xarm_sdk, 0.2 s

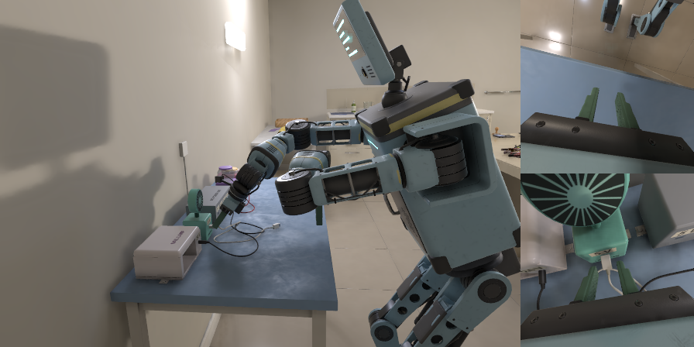R 672 -56 57, 59 -1 -81, -2 -100 -1, 34. L 317 -75 65, -1 0 -100, -1 100 0, 30. Base. Camera 356 1072 519, 13 -96 -24, -99 -13 -4
right.set_servo_cartesian([671.8, -56.1, 57.2, -179.6, -35.8, -1.2])
right.set_gripper_position(262)
left.set_servo_cartesian([316.7, -74.7, 64.9, 179.9, -0.6, -179.1])
left.set_gripper_position(235)
base.move(0.0, 0.0, 0.0)

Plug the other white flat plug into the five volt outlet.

right.set_servo_cartesian([653.8, -56.5, 83.2, -179.6, -35.8, -1.4])
left.set_servo_cartesian([316.5, -74.8, 65.0, 179.9, -0.6, -179.1])
base.move(0.2, 0.0, 0.0)
